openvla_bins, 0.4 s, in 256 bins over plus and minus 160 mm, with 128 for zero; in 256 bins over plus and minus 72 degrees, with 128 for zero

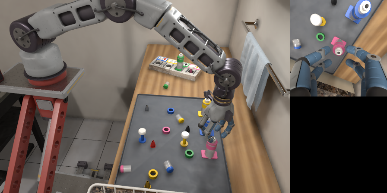R 249 134 837, 1 80 60, 93 -24 30, 35, tips 19 -26 146, 18 26 147, -18 25 147, -18 -25 147. Base. Camera 739, -1 -80 -60

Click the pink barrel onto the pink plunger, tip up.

128 142 138 128 128 128 71 128 128 128 128 128 128 128 128 128 128 128 128 128 128 128
